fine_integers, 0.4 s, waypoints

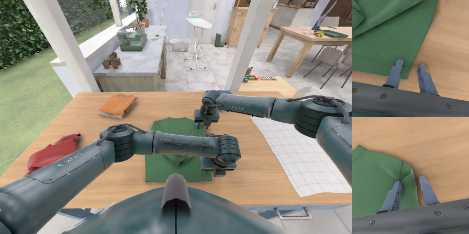R 566 -141 846, 18 1 -98, 1 -100 -1, 37. L 333 -142 844, 14 0 -99, 1 -100 0, 31. Base. Head 0 45. Camera 111 0 1366, 71 0 -70, 0 -100 0
56585,-14122,84609,-31201,-169,-2820,3707,33306,-14246,84413,-31331,-117,-2164,3132,0,0,0,9,7794

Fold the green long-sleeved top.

56563,-14095,83672,-31203,-173,-2821,3707,33276,-14251,83594,-31334,-111,-2163,3132,-15,0,0,9,7806
